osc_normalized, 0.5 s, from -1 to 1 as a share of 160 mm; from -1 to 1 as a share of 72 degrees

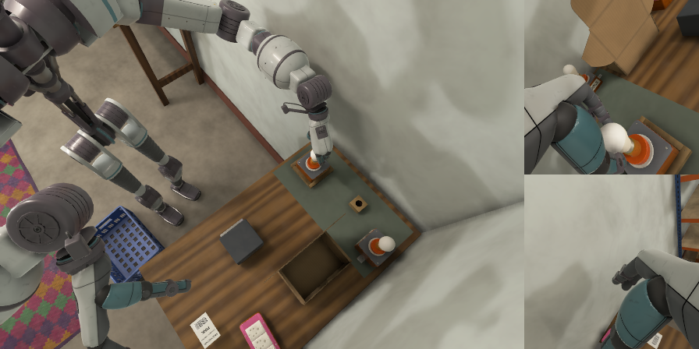R 662 -308 539, 76 19 -62, 7 -98 -21, 119, tips 21 -14 152, 30 130 154, 6 130 155. L 734 325 148, 10 12 -99, -72 69 1, 27, tips 21 -25 153, 22 -89 155, 9 -56 78. Base. Camera 779 -163 1083, -18 31 -93, 87 50 0

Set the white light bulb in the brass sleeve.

[0.000, 0.000, 0.000, 0.000, 0.000, 0.000, -1.00, 0.000, 0.000, 0.000, 0.000, 0.000, 0.000, 0.000, 0.000, 0.000, -0.029, -0.004, -0.007, 0.122, -0.266, -0.494, 0.79, 0.000, 0.000, 0.000, 0.000, 0.000, 0.000, 0.000, 0.000, 0.000, 0.000, 0.000, 0.000]
